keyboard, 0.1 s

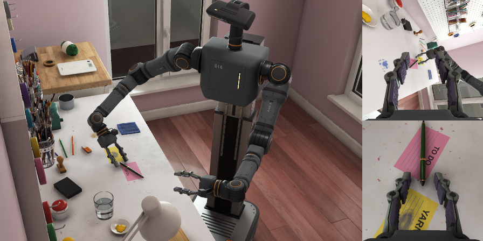R -244 1325 1653, 54 70 -46, -65 0 -76, 45. L 31 1135 1297, -91 16 38, 1 -92 40, 50. Camera 1346, 2 55 84, 100 -3 0

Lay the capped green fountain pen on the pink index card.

R> d1
